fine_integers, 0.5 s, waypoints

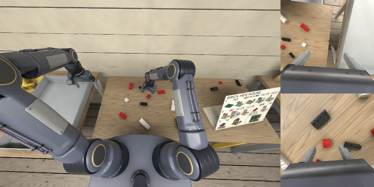R 557 -60 60, 0 0 -100, 62 79 0, 73. L 437 345 307, 0 0 -100, 0 100 0, 110. Base. Camera 44 3 835, 55 1 -83, 2 -100 0
55730,-6044,6025,-10279,-29669,52,7335,43724,34464,30720,1,-31396,4,11000,0,0,0

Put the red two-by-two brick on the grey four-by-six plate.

55742,-6445,2008,-10424,-29647,54,5035,43733,34473,30711,0,-31397,-5,11000,15,-21,-1
